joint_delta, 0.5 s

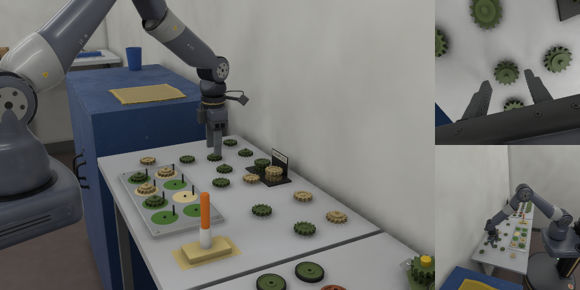R joints -3 58 70 0 52 24, 598 31 838, -1 0 -100, -35 -94 0, 54. Torso joints 524. Base. Camera -113 -849 1275, 59 72 -36, 77 -64 -1

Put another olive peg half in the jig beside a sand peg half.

R500504496500497500500 B500500500
